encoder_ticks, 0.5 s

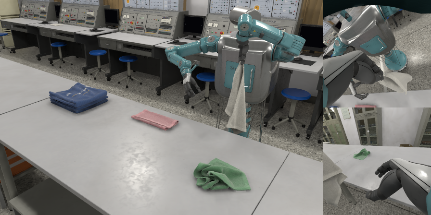R joints 58 66 -63 128 54 -37 80, 462 -135 968, -2 71 -71, 100 3 0, 60, tips 15 9 125, 21 84 126, 4 84 125. L joints 119 23 -80 76 134 -113 -88, 434 120 1193, 18 7 -98, 90 40 19, 0, tips 15 -38 125, 21 -49 125, 4 -48 126. Torso joints 287. Base. Camera 1842 641 1598, -72 -55 -42, -60 80 0
2703,2804,1329,3500,2659,1630,2963,60,15,9,125,21,84,126,4,84,125,3407,2314,1134,2912,3569,762,1048,0,15,-38,125,21,-49,125,4,-48,126,287,0,0,2048

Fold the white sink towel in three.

2705,2805,1331,3503,2661,1628,2964,60,15,9,125,21,83,126,4,84,125,3422,2298,1118,2903,3574,733,962,0,20,-74,106,18,-25,112,5,-35,118,285,0,0,2048
